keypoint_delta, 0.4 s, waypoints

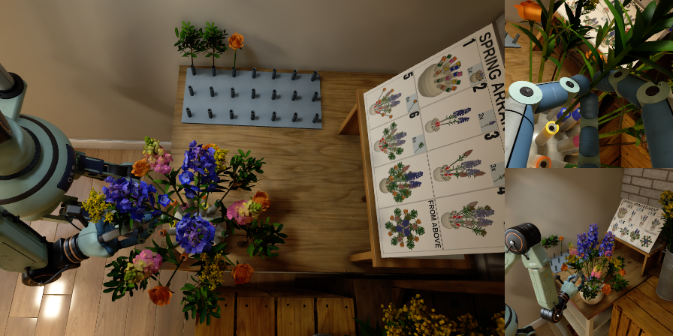R -200 718 123, 91 -15 39, 36 -18 -92, 8, tips 0 -7 144, 11 6 146, -13 8 147. Base. Camera 955, 4 95 32, 100 -4 0

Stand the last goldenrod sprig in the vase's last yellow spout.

R502498502505510491499513505t500507496i497493497m502494498 B500500500
